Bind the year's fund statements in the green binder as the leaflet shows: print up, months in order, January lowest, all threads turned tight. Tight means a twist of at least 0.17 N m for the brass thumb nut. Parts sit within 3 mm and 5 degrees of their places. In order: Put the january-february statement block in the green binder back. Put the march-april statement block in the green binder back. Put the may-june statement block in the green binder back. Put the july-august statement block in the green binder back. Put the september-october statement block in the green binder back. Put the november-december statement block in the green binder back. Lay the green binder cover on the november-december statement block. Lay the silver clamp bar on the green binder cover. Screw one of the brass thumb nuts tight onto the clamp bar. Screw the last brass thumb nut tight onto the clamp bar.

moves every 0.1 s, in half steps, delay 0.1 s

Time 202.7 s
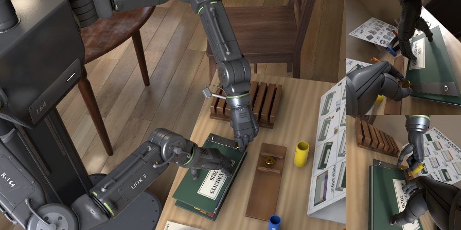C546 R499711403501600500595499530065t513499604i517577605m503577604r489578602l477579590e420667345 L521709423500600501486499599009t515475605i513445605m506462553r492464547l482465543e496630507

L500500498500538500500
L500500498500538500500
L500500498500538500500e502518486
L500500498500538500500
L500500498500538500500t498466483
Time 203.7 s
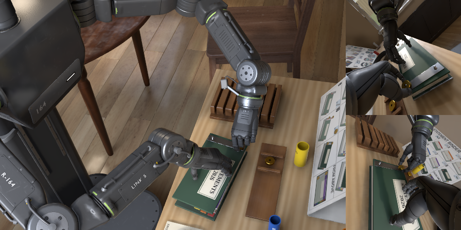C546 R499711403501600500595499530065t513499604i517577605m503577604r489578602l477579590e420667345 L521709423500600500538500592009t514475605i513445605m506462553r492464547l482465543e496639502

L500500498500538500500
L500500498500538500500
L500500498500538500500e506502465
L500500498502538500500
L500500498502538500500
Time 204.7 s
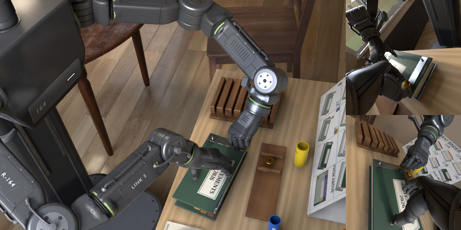C546 R499711403501600500595499530065t513499604i517577605m503577604r489578602l477579590e420667345 L521709423500600499579500561009t514475604i513445605m506462553r492464547l482465543e498642490

L500500498502518500500
Lt498467483
hold
hold
hold
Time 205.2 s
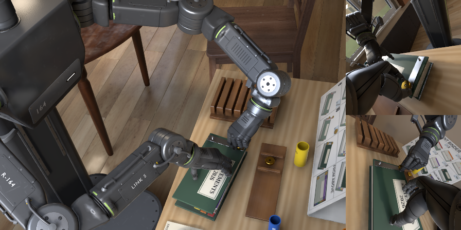C546 R499711403501600500595499530065t513499604i517577605m503577604r489578602l477579590e420667345 L521709423500600500585500553009t513476604i513445605m506462553r492464547l482465543e498642486

Lt498482494i503518494
Lt501500500i500501500
Lt500501500i500499500
Lt500501500i500499500
L502500500t499501500i500498500
Lt499502500i500498500
Lt499509499i500492499m500501503r500501503l500500501
L500500500t499507500i500493500m500500505l501502503
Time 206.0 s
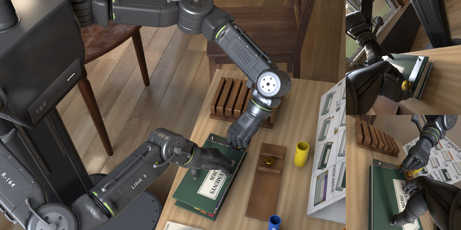C546 R499711403501600500595499530065t513499604i517577605m503577604r489578602l477579590e420667345 L521709423500600500585500553014t514479605i513442605m506462553r492464547l482465543e498642485

Lt499504500i499496500m500500505r500502504l500502504
Li499500500m500500505r500501504l500501502
Lt500499500m500501504r500500503l500500501
Li500501500m500501503r500499503l500500501
L500498500r500500502
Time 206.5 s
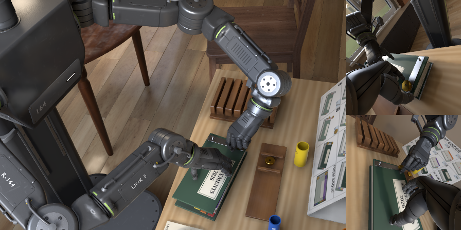C546 R499711403501600500595499530065t513499604i517577605m503577604r489578602l477579590e420667345 L521709423500600500585500553023t513485605i512436605m506463560r492466553l482467547e498642486

L500496500l500500501
L500496500500484500500r500501501l501500501
L500498498500458500500l501500501e499492540
L500500500500432500500r500500501l500500501
L500500500500416500500l500500502
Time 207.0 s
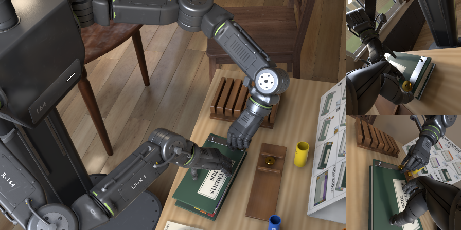C546 R499711403501600500595499530065t513499604i517577605m503577604r489578602l477579590e420667345 L521709423500600501577499563022t513485605i512437605m506464562r492466555l482467548e498642488

L500500500498410500500e492480578
L500498500498410500500
L500498500498410500500
L500500500498408500500
L500500498498410500500e496448533
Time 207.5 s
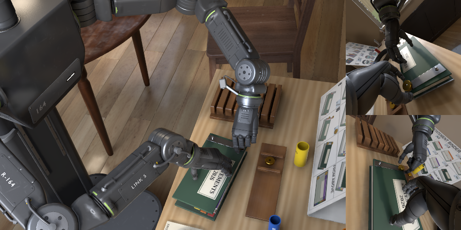C546 R499711403501600500595499530065t513499604i517577605m503577604r489578602l477579590e420667345 L521709423501600502525498597022t513485605i512437605m506464562r492466556l482467550e496637502

L498500498498412500500
Re494510503 L496498499498414500500e501454508
L496498499498414502500
L498498498498412500500
L501498496498408498500
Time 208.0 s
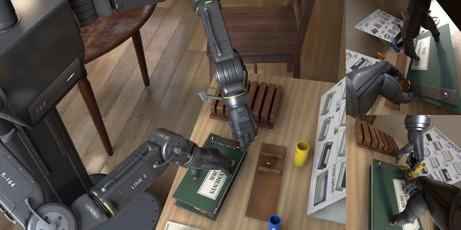C546 R499711403501600500595499530065t513499604i517577605m503577604r489578602l477579590e420667345 L520709423499600502465498594022t513485605i512437605m506464562r492466556l482467550e496629507

L506498497498406496500
L506496497498406496500
L504498498498420496500
L502502498498448498500
L502506500
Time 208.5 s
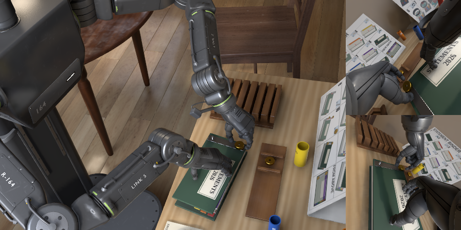C546 R499711403501600500595499530065t513499604i517577605m503577604r489578602l477579590e420667345 L521708423500600500417500556022t513485605i512437605m506464562r492466556l482467550e495636507

L502506500500490500500
hold
L500502498
hold
hold
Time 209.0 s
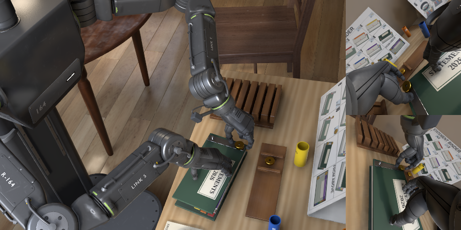C546 R499711403501600500595499530065t513499604i517577605m503577604r489578602l477579590e420667345 L521709423500600500413500550022t513485605i512437605m506464562r492466556l482467550e495638505

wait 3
Lt500494500i500505500
Lt500489500i501511500
Lt500488500i501512500
Lt500495499i500504499
Lt501484494i502514494m500500499r500500498l500500498
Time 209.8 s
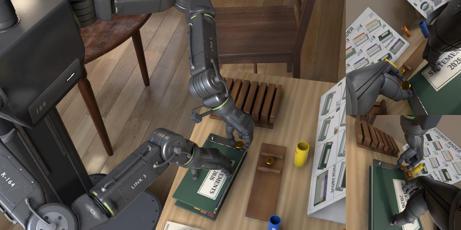C546 R499711403501600500595499530065t513499604i517578605m503577604r489578602l477579590e420667345 L521709423500600500413500550011t513478605i513444606m506464562r492466556l482467550e495638505

L500502500t503472488i505526488m500500497
Lt504468484i506530485r500500497l501500498
Lt503467484i506531485m500500497l501499498
Lm500500497r500500498
L500500498500502500500r500500498l500500498
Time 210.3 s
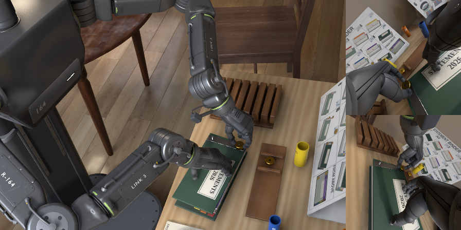C546 R499711403501600500595499530065t513499604i517577605m503577604r489578602l477579590e420667345 L521709423500600500413500550008t514476604i513445605m506464558r492466552l483466547e495638505

L500500498500506500500i506531484m500500497r500500498l500500498
L500500498500510500500e502488500
L500500498500516500500t502468485m500500498r500500498l500500498e501488504
L502500498500522500500
L502500498500528500500m500499498r500499498l500499498
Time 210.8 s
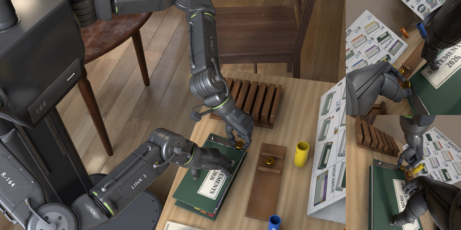C546 R499711403501600500595499530065t513499604i517577605m503577604r489578602l477579590e420667345 L521709423500600500416500555009t514476604i513445605m506464554r492466550l482466544e496637506

L500500498500532500500
L500500498500536500500
L500500498500538500500
L500500498500538500500t500468485r499499499
L500500498500538500500
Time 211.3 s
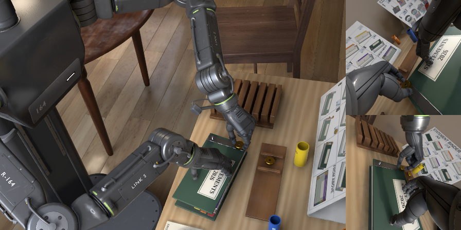C546 R499711403501600500595499530065t513499604i517577605m503577604r489578602l477579590e420667345 L521709423500600500431500573009t516476604i513445605m506463553r492465548l482465543e495635508

L500500498500538500500
L500500498500536500500
L500500498500536500500
L500500498500536500500e506468487
L500500498500538500500t498468485r500499499
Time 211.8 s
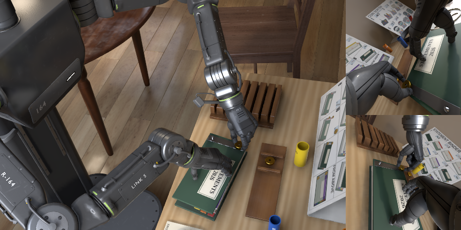C546 R499711403501600500595499530065t513499604i517577605m503577604r489578602l477579590e420667345 L521709423500600500452500588009t516475604i513445605m506463553r491464547l482465543e495632508

L500500498500538500500e504482487
L502500500502538500500
L504500499500536500500
L504500499500536500500
L504500499500536500500
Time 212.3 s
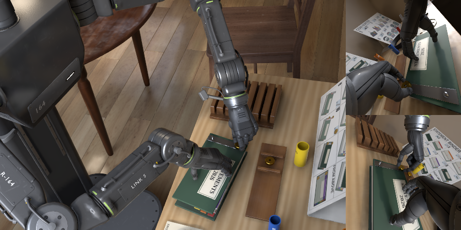C546 R499711403501600500595499530065t513500604i517578605m503577604r489578602l477579590e420667346 L520709423500600500477500597008t517475604i513446605m506463553r491464547l482465543e496628506

L502500500500538500500t495469485i506531484
L502500500500538500500
L502500500500538500500
L502500500500538500500
L502500500500538500500t492469485i506532483
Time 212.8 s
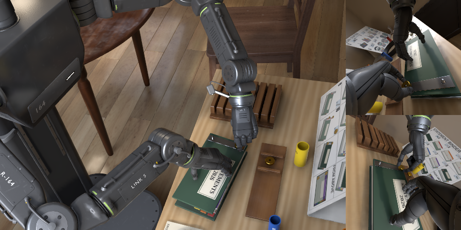C546 R499711403501600500595499530065t513500604i517578605m503577604r489578602l477579590e420667346 L520709423501600500502500600008t519475604i513446605m506463553r491464547l482465543e496633506

L502500500500538500500
L502500500500538500500
L504500499500538502500
L504500499500538502500
L504500499500538500500t491469485
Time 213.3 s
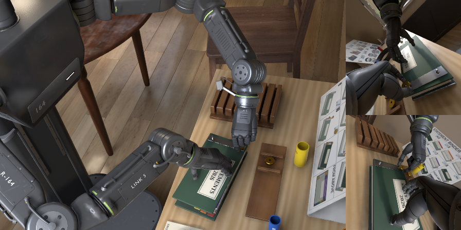C546 R499711403501600500595499530065t513500604i517578605m503577604r489578602l477579590e420667346 L520709423500600500528500596008t518475604i513446605m506463553r491464547l482465543e496637504

L502500498500538500500
L502500498500538500500
L502500498502538500500
L504500498502538500500t491469484
L504500498502538500500
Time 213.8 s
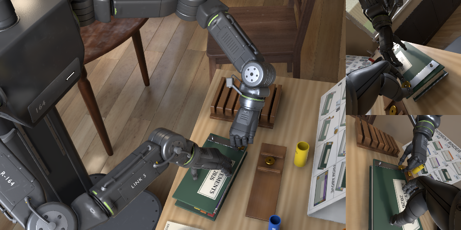C546 R499711403501600500595499530065t513500604i517578605m503577604r489578602l477579590e420667346 L520709423500600499552500585008t517475604i513446605m506463553r491464547l482465543e496640499

L504500498500538500500e507498463
L504500498500538500500
L504500498502538500500
L501500496502538500500
L500500498502538500500
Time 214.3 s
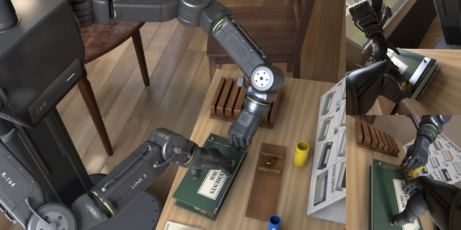C546 R499711403501600500595499530065t513499604i517578605m503577604r489578602l477579590e420667345 L521709423500600499572500569009t511476604i513446605m506463553r491464547l482465543e498641492

L500500498502538500500
L500500498502538500500e502498455
L500500498502538500500
L500500500502538500500t505471487e502488453
L507500507502528500500t511490497i505527485
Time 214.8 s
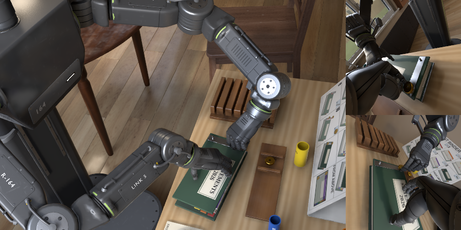C546 R499711402501600500595499530065t513500604i517578605m504578604r489578602l477579590e420667345 L519709421500600499588500548000t506452593i514453603m506462552r491464547l482465543e498641484

L509500511502520500500t509495500e502484471
L509500511t507496500i504523488
Lt507497500i504521489
Lt506500501i503519491
Lt506502502i503517492
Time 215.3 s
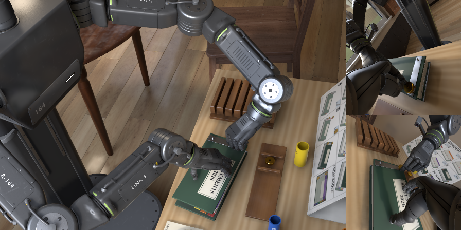C546 R499711402500600500595500530065t513501604i517578605m503579604r489578602l477579590e420667345 L519709421500600499593500537000t508452596i514452604m506462553r491464547l482465543e498639479

L502502502500500500500t506504502i502515493
hold
R496528499 Li503514494
Lt506501501i504515494
hold
L505500507t501520507i495495502m499501505r500502504l501501503
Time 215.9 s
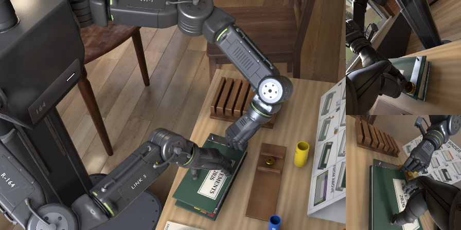C546 R499711403501600500595499530065t513500604i517578605m503578604r489578602l477579590e420667345 L519709421500600498593500537000t511454597i519453604m506462553r491464547l482465543e498639479

L505484507t500530508i487486502m499501510r500503509l501502507
L505462507502498500500t501541507i485479500
L505460507502480502500t502544506i493485499e504472532
L503468506500454502500t501521500i499494499l500500501e505474554
L501484504500434502500t499498500i501500500e503478566
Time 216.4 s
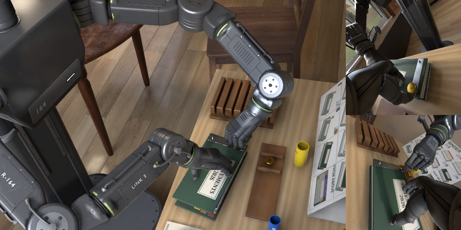C546 R499711403501600500595499530065t513500604i517577605m503577604r489578602l477579590e420667345 L520705421500600499592500539029t513491605i511435605m505464562r491467555l483467549e499636481

L501494504500422502500t499489500
L501498504500420502500
L501500504500418502500t500495500
L500500502498418502500e490476566
L500500502498418502500i500501500
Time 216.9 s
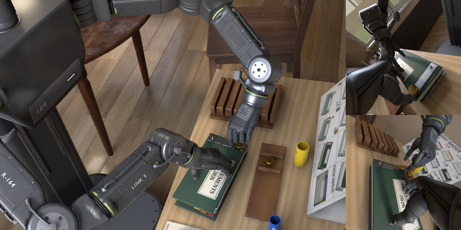C546 R499711403501600500595499530065t513500604i517577605m503577604r489578602l477579590e420667345 L520703422500600500561500579025t513487604i512435605m505464562r491467556l482467550e498632496

L502500502498418500500t500499500
L500500502500420500500
L500500502500420500500
L500500502500418502500e497442504
L500498502498422502500e497442494
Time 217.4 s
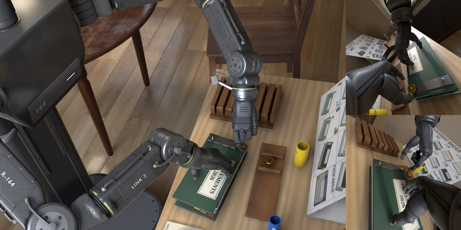C546 R499711403501600500595499530065t513500604i517577605m503577604r489578602l477579590e420667345 L520703423501600500507500600023t513486604i512436605m505464562r491467556l482467550e497625504

L498498500498426502500e498464496
L496498499498430502500e496512517
L498500498498426500500e494550533
L506498499498420498500
L510496501498416496500
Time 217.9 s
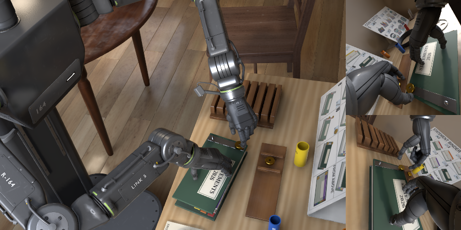C546 R499711403501600500595499530065t513500604i517577605m503577604r489578602l477579590e420667345 L519703423498600501457499590023t513486604i512436605m505464562r491467556l482467550e496621506

L508496501498420498500
L506498501498430498500
L502500502500444500500
L502500500500466500500
hold
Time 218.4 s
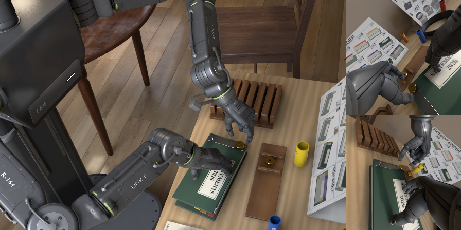C546 R499711403501600500595499530065t513500604i517577605m503577604r489578602l477579590e420667345 L521702424499600499417500556023t513486604i512436605m505464562r491467556l482467550e496629507

hold
hold
hold
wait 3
L498516496502498500500
L497530492
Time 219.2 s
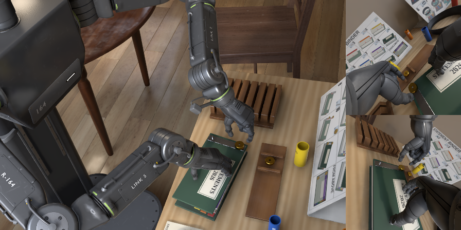C546 R499711403501600500595499530065t513500604i517577605m503577604r489578602l477579590e420667345 L521702424499600499413500550023t513486604i512436605m505464562r491467556l482467550e496630506

L497540492502500498500
L497538494e504514481
L500526498e502506488
L500514500500500500500e501502494
L500506500
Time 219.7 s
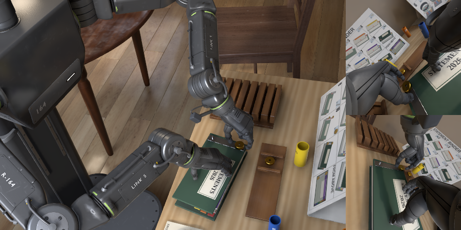C546 R499711403501600500595499530065t513500604i517577605m503577604r489578602l477579590e420667345 L520709423500600500413500550023t513486604i512436605m505464562r491467556l482467550e497632503

hold
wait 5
L500500498t500495500i500506500
L500498498t500489500i500511500
Lt500489500i501512500
Lt500491500i500506500
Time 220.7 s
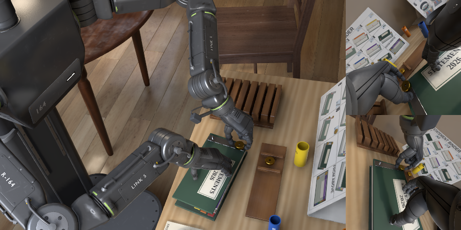C546 R499711403501600500595499530065t513500604i517577605m503577604r489578602l477579590e420667345 L520709423500600500413500550016t513481605i512441606m505464562r491467556l482467550e497633503

Lt500496499i501507498
Lt501483494i503520493m500500498r500499498l500500499
Lt503471487i506531485m500500497r500500497l500500498
Lt504467484i507534482l501500498
Li507535482m500500497r500500498l501500498
L500500498500502500500r500500498l501500498
L500500498500506500500m500500497r500500498l500500498
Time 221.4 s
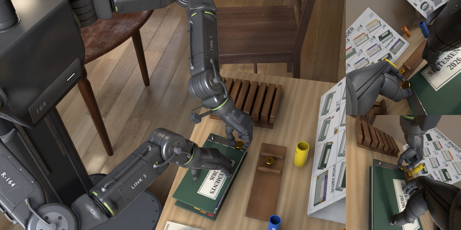C546 R499711403501600500595499530065t513500604i517577605m503577604r489578602l477579590e420667345 L520709423500600500413500550008t514475604i512445605m505463559r491467553l483467547e497633503

L500500498500510500500r500500498l500500498
L500500498500516500500
L500500498500522500500t502468484m500500498r500499498l500499498
L500500498500528502500
L502500500500532500500
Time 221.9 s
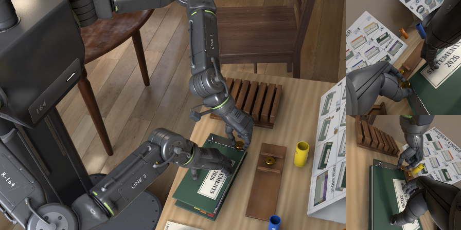C546 R499711403501600500595499530065t513500604i517577605m503577604r489578602l477579590e420667345 L520709423500600500417500556008t514475604i513445606m505463556r492466550l482467545e497632504

L502500500500534500500t502469485i507534482m500500498r500499498l500499499
L502500502500536500500
L502500500500536500500t500470486i507532483m500499498
L502500500500538500500
L502500500500538500500
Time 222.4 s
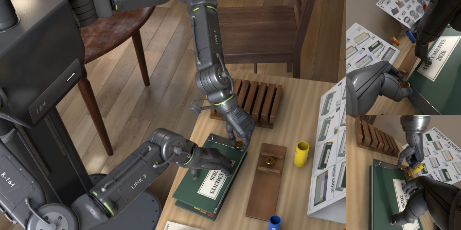C546 R499711403501600500595499530065t513500604i517577605m503578604r489578602l477579590e420667345 L520709422500600500433500574008t517475604i513446605m505463553r492465547l482465543e496630506

L502500500500538500500t497470486r500499499l500499500
L500500500500536500500e502484498
L500500500500532500500e502490498
L504500503502522500500t494471486i506531483
hold
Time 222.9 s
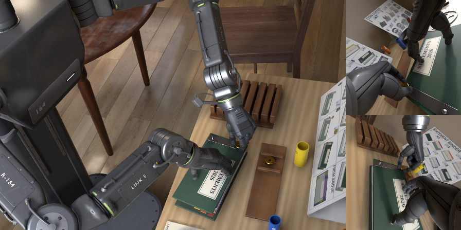C546 R499711403501600500595499530065t513500604i517578605m503578604r489578602l477579590e420667345 L520709422500600500454500589004t519472604i513449605m505462552r492464547l481465543e496627505

hold
Lt493474487i505529484
L509500505500500500500
Lt499476488i504525486
L511500507i504524487
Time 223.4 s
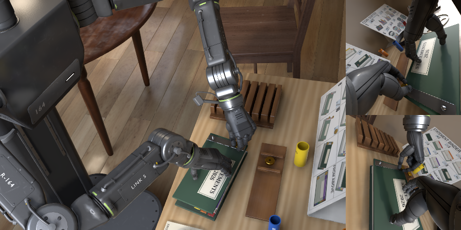C546 R499711403500600500595500530065t513501604i517578605m503579604r489578602l477579590e420667346 L519709422500600500460500591001t518471603i515451604m505462552r492464547l481465543e496626505

Lt498478489
Lt496493497i503519490
Lt496492497i504520490
L500500502500500500500t496493497
Lt496492497i504521490
Lt496491496
